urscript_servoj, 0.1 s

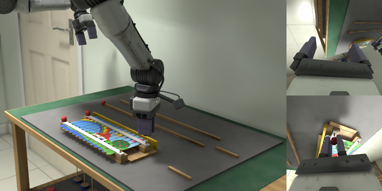R joints -22 55 -35 98 33 -48 80, 171 -413 82, 0 0 -100, -70 -72 0, 17. L joints -33 24 14 122 50 -85 15, 223 330 235, 10 -38 -92, 22 -89 40, 94. Torso joints 657. Base. Camera -268 -1322 492, 41 87 -29, 91 -42 1
servoj([-0.3817, 0.9658, -0.6193, 1.7074, 0.5725, -0.8389, 1.4013]) # right
rq_move(209) # right
servoj([-0.5841, 0.4198, 0.2387, 2.1379, 0.8709, -1.4765, 0.2687]) # left
rq_move(0) # left
set_torso([0.657])
set_base([0.000, 0.000, 0.0000])

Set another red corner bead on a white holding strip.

servoj([-0.3813, 0.9612, -0.6207, 1.7020, 0.5687, -0.8374, 1.4008]) # right
rq_move(223) # right
set_base([0.000, 0.000, 0.0001])
